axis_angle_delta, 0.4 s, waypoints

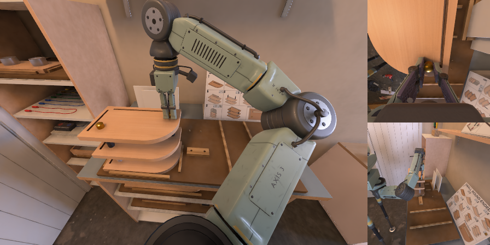R 589 85 243, 1 0 -100, 100 0 1, 20. Base. Head 5 40. Camera 239 7 490, 77 7 -64, 9 -100 0

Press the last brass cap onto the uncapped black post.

position: 0.1 0.0 -0.8; rotation: -0.05 1.00 -0.02 0.4; gripper: 0.0
base: 0.0 0.0 0.0
